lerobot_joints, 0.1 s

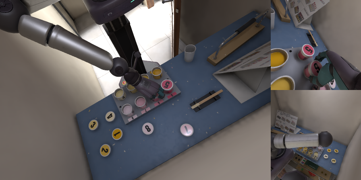R joints 60 82 45 110 36 -11 -126, 472 -30 83, 1 0 -100, 79 62 1, 47, tips 15 15 124, 24 77 125, 6 78 124, -10 43 56, -22 41 51. Torso joints 875. Base. Camera 733 -88 697, -47 -2 -88, 43 87 -25
{"j1.pos": 60.4, "j2.pos": 82.3, "j3.pos": 44.6, "j4.pos": 110.0, "j5.pos": 35.7, "j6.pos": -11.0, "j7.pos": -126.4, "grip.pos": 49, "thumb_x.pos": 15.4, "thumb_y.pos": 15.3, "thumb_z.pos": 124.1, "index_x.pos": 23.6, "index_y.pos": 76.9, "index_z.pos": 124.9, "middle_x.pos": 6.2, "middle_y.pos": 77.7, "middle_z.pos": 124.1, "ring_x.pos": -9.9, "ring_y.pos": 42.8, "ring_z.pos": 55.6, "little_x.pos": -21.8, "little_y.pos": 41.4, "little_z.pos": 50.6, "t1.pos": 875.1, "forward.pos": 0.0, "left.pos": 0.0, "turn_left.pos": 0.0}

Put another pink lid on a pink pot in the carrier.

{"j1.pos": 60.2, "j2.pos": 80.8, "j3.pos": 44.7, "j4.pos": 110.8, "j5.pos": 36.1, "j6.pos": -10.8, "j7.pos": -125.5, "grip.pos": 33, "thumb_x.pos": 17.4, "thumb_y.pos": 47.2, "thumb_z.pos": 116.3, "index_x.pos": 21.9, "index_y.pos": 61.7, "index_z.pos": 122.3, "middle_x.pos": 5.9, "middle_y.pos": 62.7, "middle_z.pos": 120.5, "ring_x.pos": -10.1, "ring_y.pos": 42.6, "ring_z.pos": 55.7, "little_x.pos": -21.4, "little_y.pos": 41.4, "little_z.pos": 50.7, "t1.pos": 874.5, "forward.pos": -0.2, "left.pos": 0.0, "turn_left.pos": 0.0}
